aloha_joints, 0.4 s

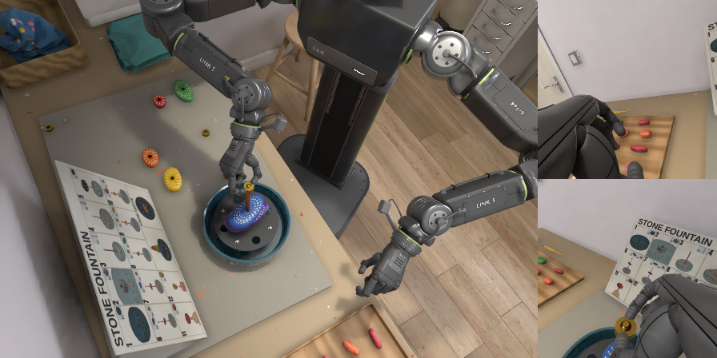R joints 91 34 -94 117 45 -67 118, 526 7 243, 12 52 -85, 97 -22 0, 9, tips 14 24 91, 15 52 92, 6 38 53, -9 36 47, -18 35 43. L joints 48 78 -61 118 29 -36 86, 550 304 193, 39 -34 -86, -91 -25 -32, 20, tips 14 -17 91, 14 -62 91, 5 -36 62, -8 -34 55, -18 -33 50. Torso joints 740. Base. Camera 884 227 1068, -43 -21 -88, -55 83 7
[0.834, 1.367, -1.062, 2.056, 0.500, -0.629, 1.501, 0.25, 0.014, -0.017, 0.091, 0.014, -0.062, 0.091, 0.005, -0.036, 0.062, -0.008, -0.034, 0.055, -0.018, -0.033, 0.050, 1.588, 0.596, -1.634, 2.043, 0.781, -1.162, 2.052, 0.11, 0.014, 0.024, 0.091, 0.015, 0.052, 0.092, 0.006, 0.038, 0.053, -0.009, 0.036, 0.047, -0.018, 0.035, 0.043, 0.740, 0.000, 0.000, 0.000]

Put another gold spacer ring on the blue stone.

[0.836, 1.367, -1.062, 2.057, 0.503, -0.631, 1.499, 0.26, 0.013, -0.017, 0.091, 0.014, -0.061, 0.091, 0.005, -0.036, 0.061, -0.008, -0.034, 0.055, -0.018, -0.033, 0.050, 1.451, 0.581, -1.717, 2.002, 0.580, -1.092, 2.123, 0.00, 0.014, 0.030, 0.088, 0.017, 0.044, 0.087, 0.006, 0.038, 0.053, -0.009, 0.035, 0.047, -0.018, 0.035, 0.043, 0.739, 0.000, 0.000, 0.000]
